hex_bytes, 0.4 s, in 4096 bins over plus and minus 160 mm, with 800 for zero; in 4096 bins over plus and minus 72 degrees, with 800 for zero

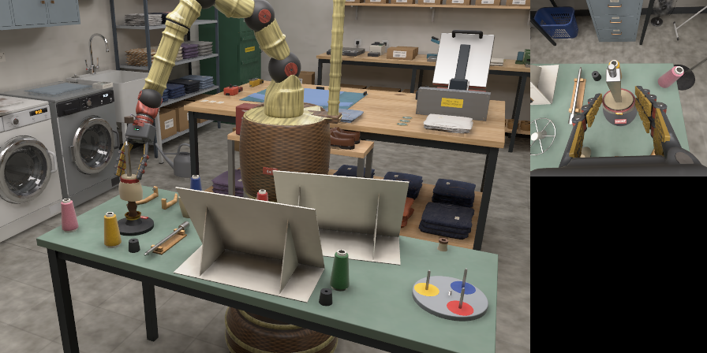R -464 597 1628, -20 82 -53, -93 1 36, 67. Base. Camera 805, 0 35 94, 100 -1 0

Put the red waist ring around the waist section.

7FF7F87FF8047FD803542800800800
